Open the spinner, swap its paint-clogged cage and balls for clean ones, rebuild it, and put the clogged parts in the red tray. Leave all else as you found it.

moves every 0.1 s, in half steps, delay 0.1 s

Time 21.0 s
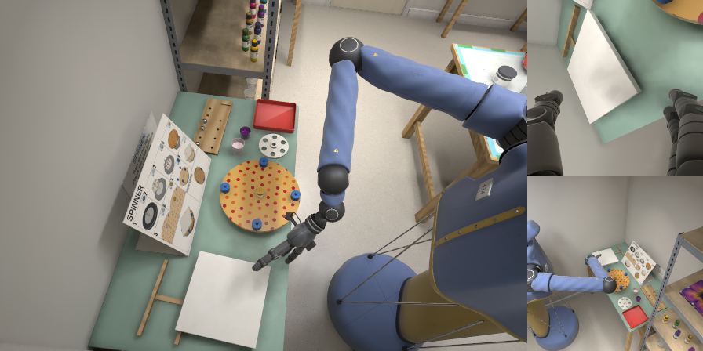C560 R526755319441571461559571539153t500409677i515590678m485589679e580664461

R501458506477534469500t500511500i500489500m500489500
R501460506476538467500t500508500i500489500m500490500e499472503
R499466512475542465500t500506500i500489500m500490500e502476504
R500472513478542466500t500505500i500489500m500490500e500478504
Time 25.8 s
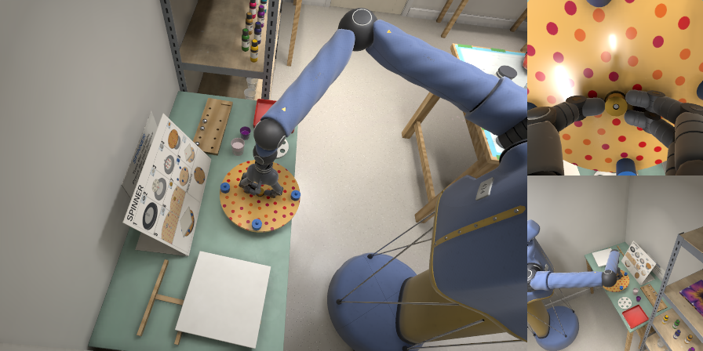C560 R514765387500600500404500528024t500476659i515522660m485523660e581641462

Rt500501498i500497498m500499498
Rt500510494i500492495m500494495
Rt500517491i500488493m500489493
Rt500519490i500486493m500487493
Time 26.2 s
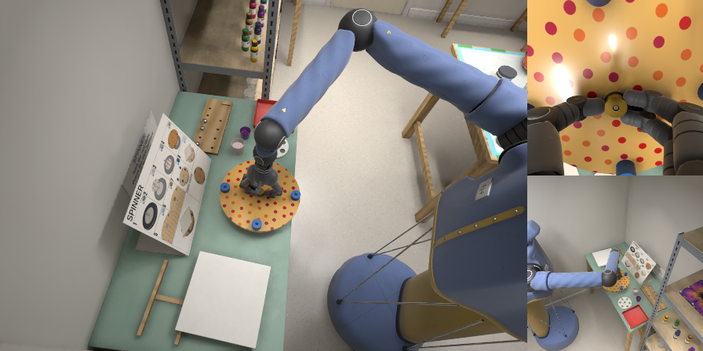C560 R514765387500600500404500528021t500476658i515520660m485518660e581642462

R499494498500494500500t500519490i500484493m500486493
R500494500500460500500i500484492m500486492
R500494500500422500500t500519489e496480491
R500496500501402502500
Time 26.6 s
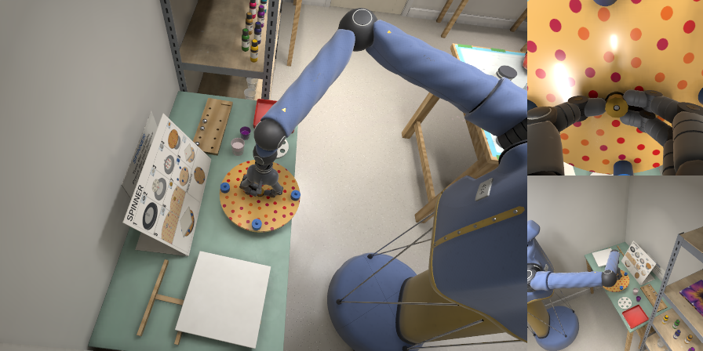C560 R514765387500600499401501517019t500478659i515520660m485518660e582641462

R500496500501396502500e495464485
R500494500501396502500
R499494498502396499500e494466481
R499496498500402500500
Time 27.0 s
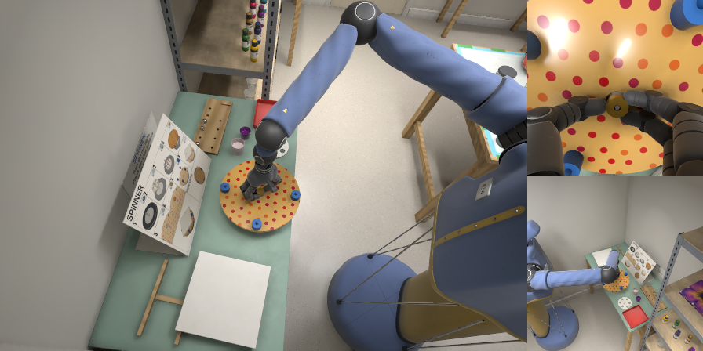C560 R514765387500600500415500447019t500478659i515520660m485518660e581634460

R501496497500436500500e497478488
Rt500518489i500484492m500486492
hold
hold
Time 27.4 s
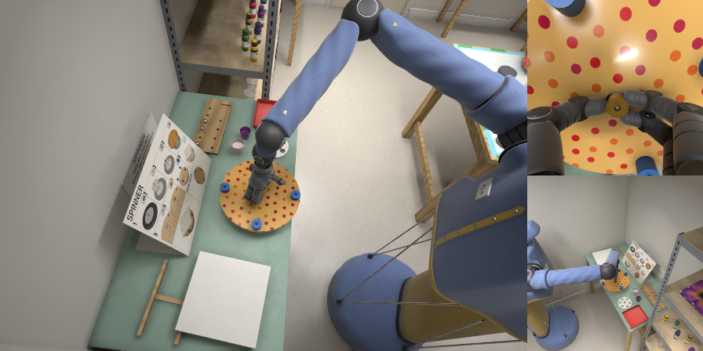C560 R514765387501600500448500414019t500478659i515520660m485518660e580629457

R502496499501460502500t500515492i500487494m500489494
R502496499500418500500t500513493i500488495m500490495e499472487
R502494499500398500500t500512494i500489495m500491495
R501496497500394500500t500511494i500490495
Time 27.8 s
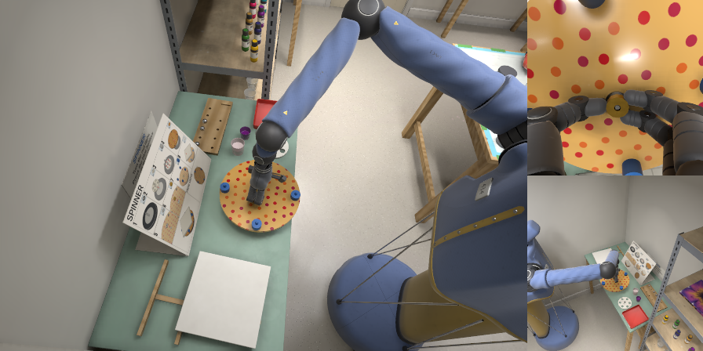C560 R514765387500600500474500403019t500478659i515521661m485518660e580626455

R502496499500394500500t500510494m500492495e495462474
R502496499500394500500t500509495i500491496
R504494498501394502500m500493496
R502494499501392502500e495464469
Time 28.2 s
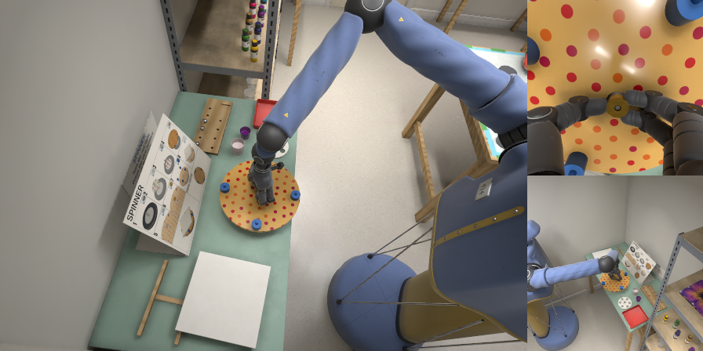C560 R513765387500600500548500412019t500478659i515520661m485518660e579617450

R503494501500392500500
R503494501502394499500e493462461
R503494501500394500500i500492496
R503494501500394500500t500508496e496460458
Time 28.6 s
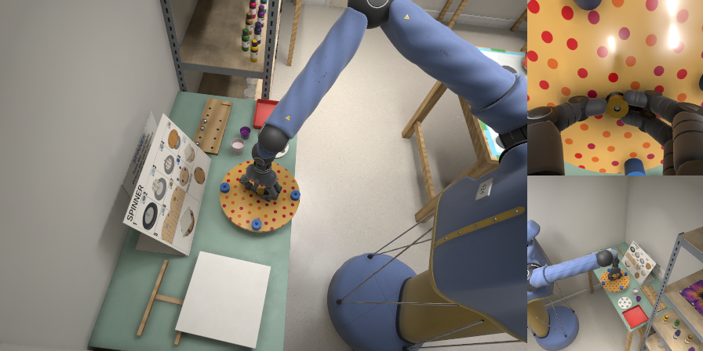C560 R513765386500600500596500471019t500478659i515520661m485519661e578609442

R503494501500392500500
R503494501503392501500
R501494502500392500500e495466454
R501494502500392500500
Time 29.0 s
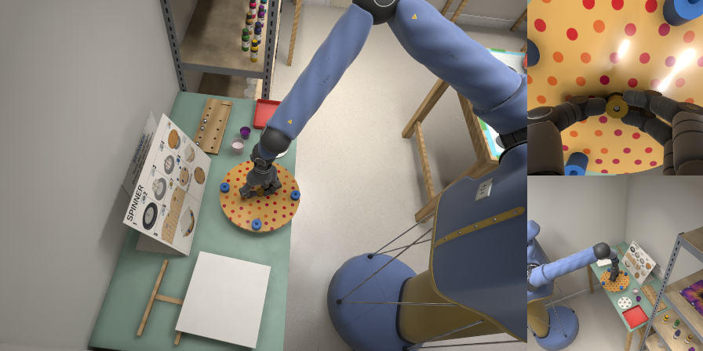C560 R513765386500600500588500547019t500478659i515520660m485518660e577601433

R501494502500394500500
R501494502502398499500e497490479
R501494502502400499500e499502498
R500494504500402500500e500506504
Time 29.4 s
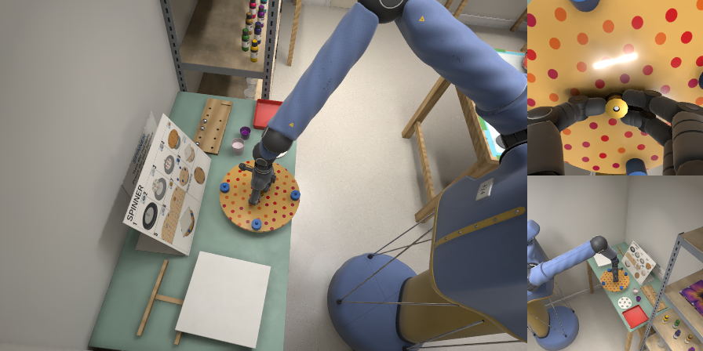C560 R514765386500600500531500595019t500478659i515519660m485518660e576595425

R499494503500402500500e499504503
R501494502501402502500e499504503
R501494502501402502500e499504503
R499494503502420499500e499506503
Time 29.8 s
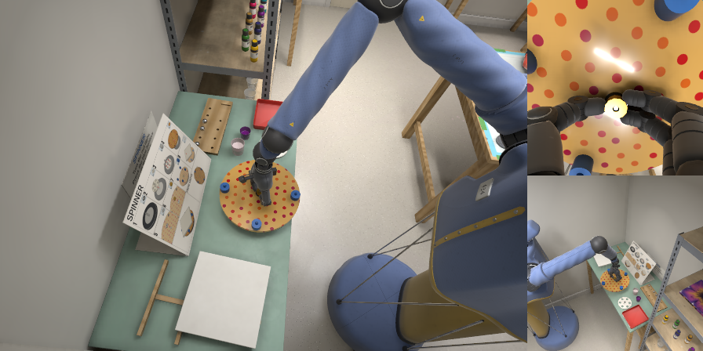C560 R514765386500600499461501592019t500477659i515519660m485518660e577595425

R498494501502458499500
hold
hold
Rt500507496i500495497m500495497e500510513
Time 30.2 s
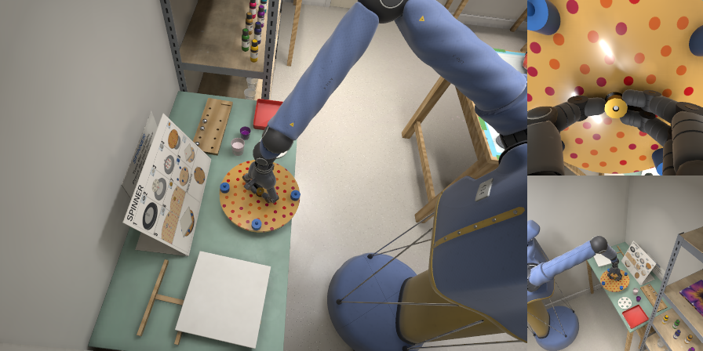C560 R514765386500600500430500572019t500477659i515519660m485518660e577595425

R498494501500504500500t500503499i500498499m500498499e499516522
R498494501500506500500t500499500i500501500m500501500e499520527
R498494501501514502500e500522529
R500494500501548502500t500498500i500502500m500503500
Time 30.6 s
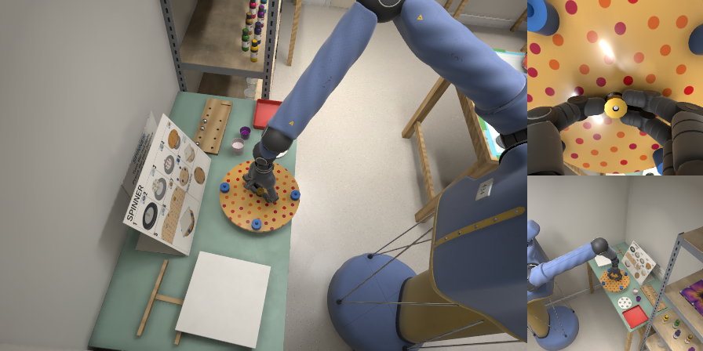C560 R514765386500600500432501574020t500476660i515519661m485518661e577597430

R499496498500584500500t500497500i500503500m500503500e501546550
R498498496500602500500t500493499i500508499m500509499e504570571
R499498498500606500500t500492499i500510498m500509499
R500498500500608500500t500495499i500507499
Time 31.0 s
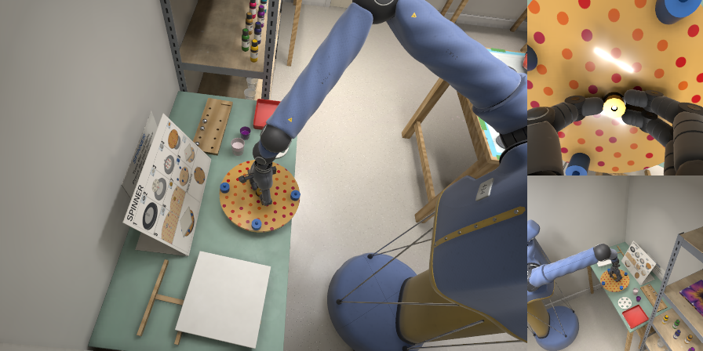C560 R514765386500600500475500597027t500472660i515522661m485522661e578605439

R501496497500606500500t500500499i500503500
R502498495500604500500t500502500
R501498497500606500500e499548527
R500500500500606500500
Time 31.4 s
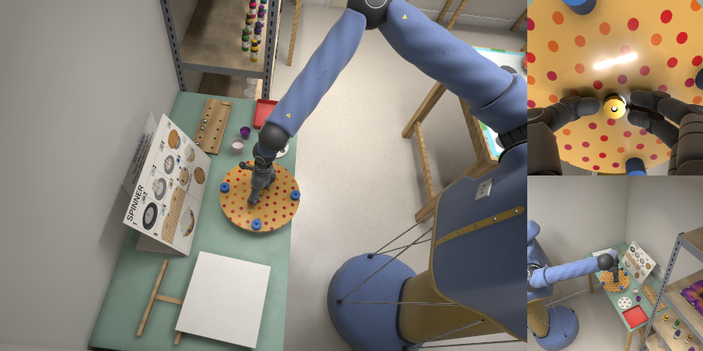C560 R514765386500600499550501587038t500469658i515529660m485529660e579615449

R500500500500604500500t500501500
R499500498500604500500e500542520
R501498497500604500500
R501496497500604500500
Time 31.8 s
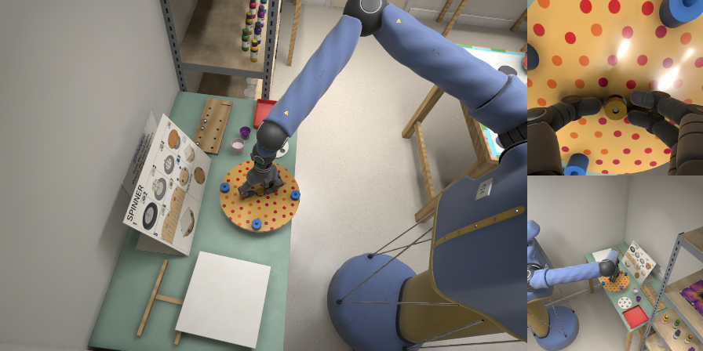C560 R513765387500600500596500528037t500470659i515529660m485529660e580624455

R504498498502602499500e501542517
R502498499502596499500
R502498499500590500500e500532509
R502498499500590500500e500518504
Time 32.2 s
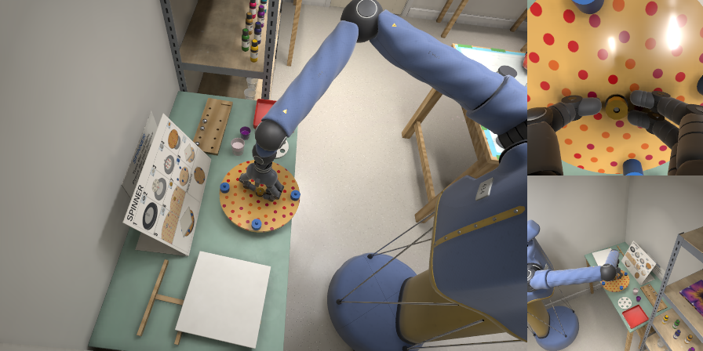C560 R514765387500600500590500456037t500470659i515529660m485529660e580632458

R502498499500594500500
R503498497500598500500e503528512
R503498497500600500500
R501496497500600500500
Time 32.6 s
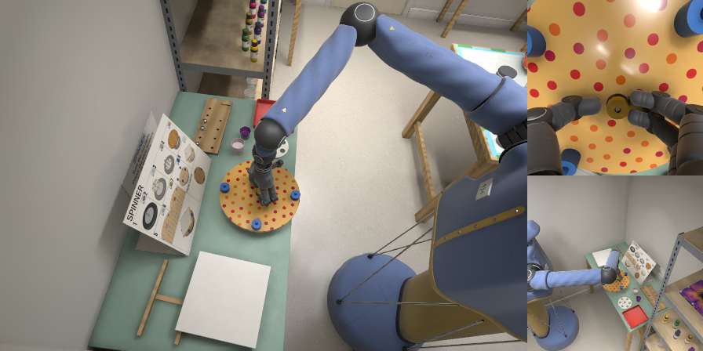C560 R514765387500600500542500409037t500470659i515529660m485529660e581636461

R502498499500600500500e503538512
R504498498500600500500
R505498496500602500500t500504500i500496500m500496500e504532509
R503498497500600500500t500502499i500498499m500499500
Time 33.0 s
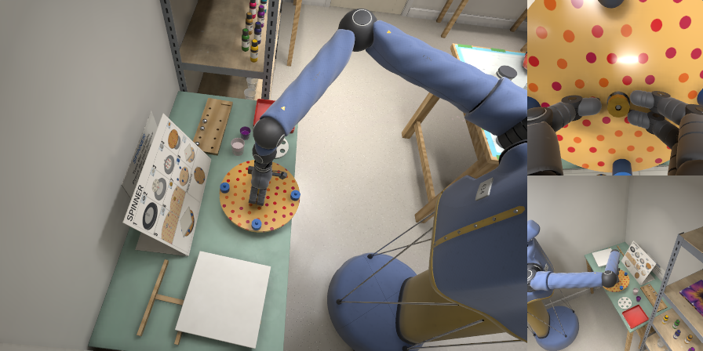C560 R514765387500600500470500404037t500470659i515529660m485529660e582643463

R503498497500600500500t500501500i500498500
R500498496500600500500i500499500m500499500e500532504
R501500497502600499500t500503499i500497499m500497499
R500496496500602500500t500505500i500494500m500494500
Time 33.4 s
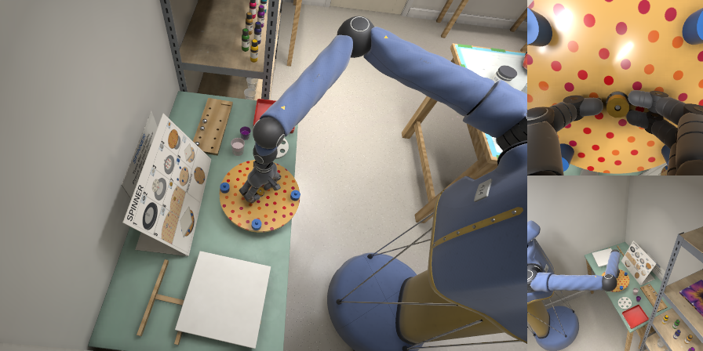C560 R514765387500600499414500449033t500472658i515527660m485527660e583650465

R505502496501602502500t500504500i500497500m500497500
R501496497501594502500t500501500i500499500m500499500e502522504
R501496497500558500500t500503498i500498499m500498499
R500496496500518500500t500506497i500495498m500495498
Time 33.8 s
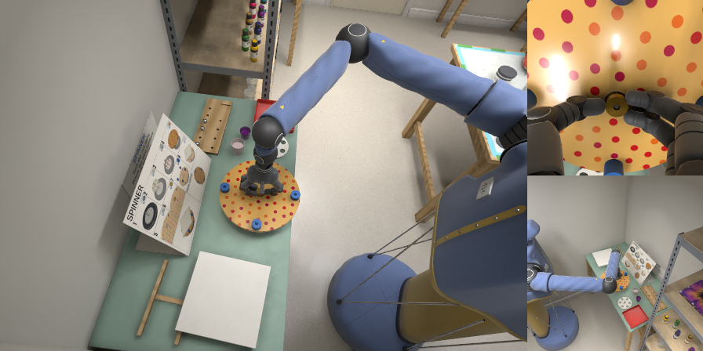C560 R514765387500600500402500518025t500476658i515523660m485523659e583655466

R501496497500498500500
R501498497500488500500
R502498499500456500500i500495499m500498500e492450488
R502496499502420499500
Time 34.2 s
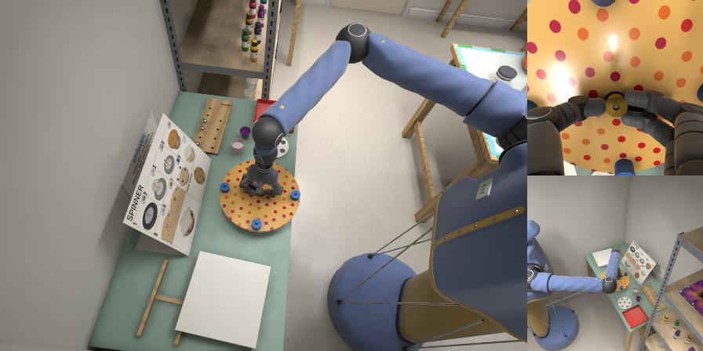C560 R514765387500600499402500520020t500478657i515522659m485519658e583652465

R500494500502402499500t500504499i500494498m500498500
R500500500500398500500t500505498e499476494
R501498502500398500500t500506498i500493497m500497499
R501496502500400500500e499470492
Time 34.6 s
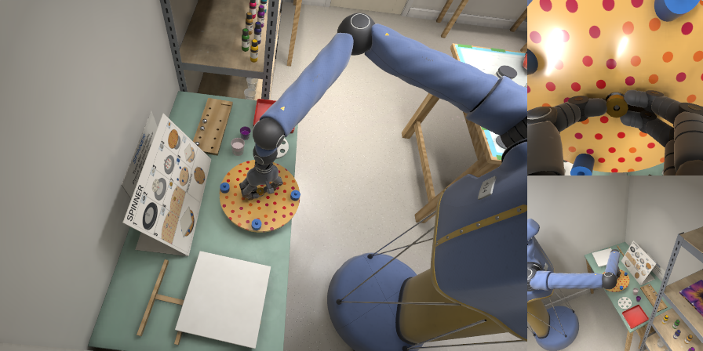C560 R514765387500600500408500461019t500478657i515521660m485518658e582645464

R500496500502400499500t500505499i500492497
R500498500502398499500e493470484
R500498500502398499500
R500496500500402500500e495468485
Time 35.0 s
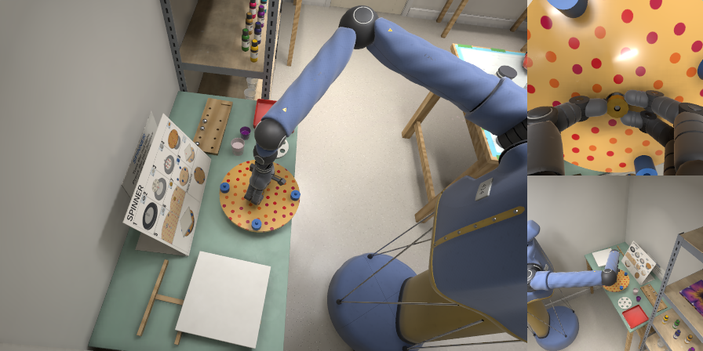C560 R514765387500600500458500409019t500479657i515522660m485518658e581638461

R500498500500408500500
R500498500500412500500e496490491
R502498499502408499500
R502498499502400499500
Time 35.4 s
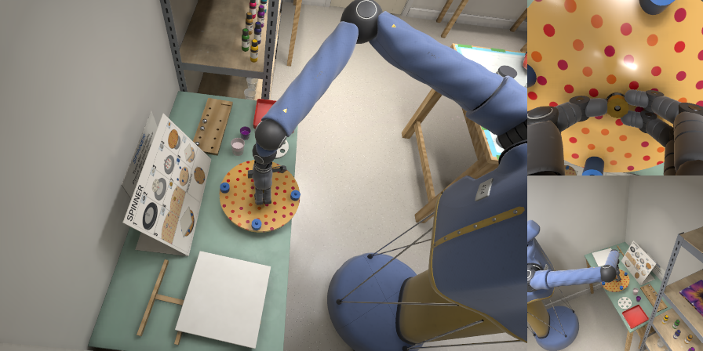C560 R513765387500600500524500403018t500480658i515522661m485519658e581632459

R501498497501396502500
R502498499500396500500e496466482
R502498499500394500500
R502498499501394502500
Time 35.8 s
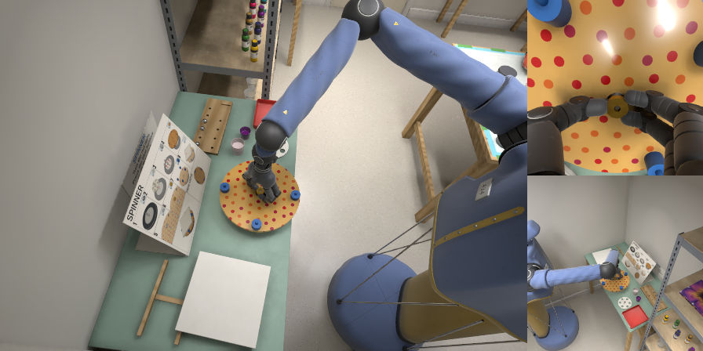C560 R513765387500600500583500444018t500479658i515521660m485519658e580626455

R502498499501396502500e496464476
R503496501500394500500
R503496501500394500500
R503498501500394500500e496464471
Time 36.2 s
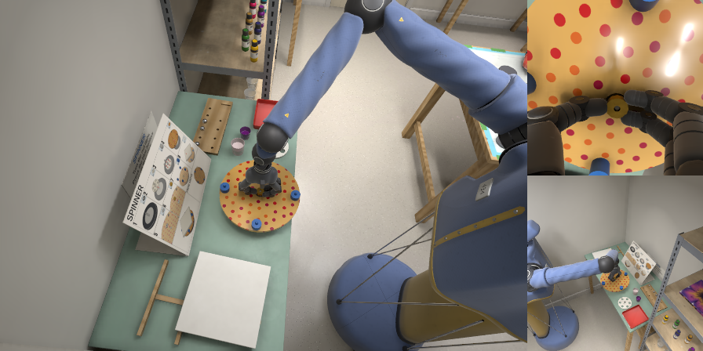C560 R513764386500600500596500527018t500479658i515521660m485519658e579616448

R503498501500396500500
R501498502500396500500
R501498502500394500500e498462466
R501496502500394500500
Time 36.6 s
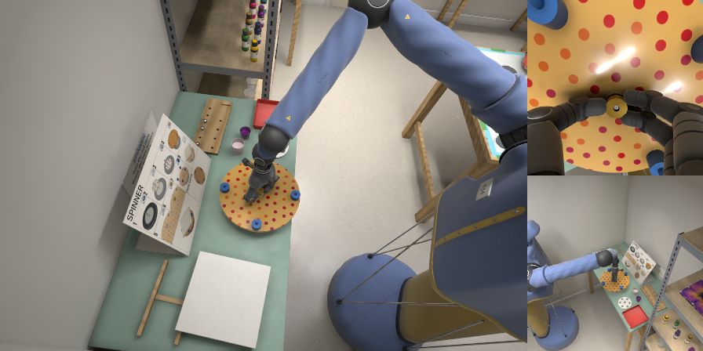C560 R514765386500600500559500581018t500478658i515520660m485518658e578609443

R501496502500394500500
R501498502500392500500
R501496502500390500500e495466456
R501498502500390500500
